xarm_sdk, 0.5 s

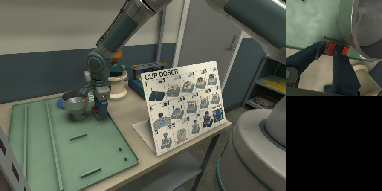R 594 370 44, 18 0 -98, 98 0 18, 25. Base. Camera -3 557 483, 70 -50 -50, -54 -84 8
arm.set_servo_cartesian([593.5, 369.9, 44.4, 169.4, 0.1, 90.2])
arm.set_gripper_position(236)
base.move(0.0, 0.0, 0.0)

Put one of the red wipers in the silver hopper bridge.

arm.set_servo_cartesian([593.0, 369.9, 46.0, 169.0, 0.1, 89.8])
arm.set_gripper_position(0)
base.move(0.0, -0.1, 0.0)
